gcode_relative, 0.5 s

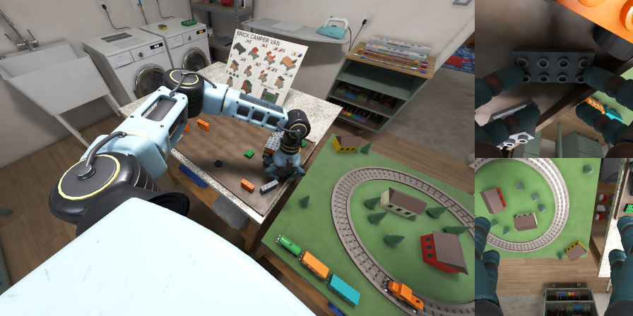R 546 -167 1301, 0 0 -100, 0 100 0, 112, tips 19 -66 131, 19 66 131, -19 66 131, -19 -66 131. L 441 117 897, -15 -11 -98, 61 -79 0, 47, tips 19 31 115, 19 -32 116, -19 -20 109, -19 28 114. Base. Head 40 53. Camera 112 47 1407, 46 39 -80, 64 -76 0

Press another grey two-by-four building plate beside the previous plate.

T1 G91 G1 X-0.1 Y1.0 Z0.3
T2 G91 G1 X4.0 Y1.2 Z64.1 A0.0 B-0.1 C2.6 S31.8
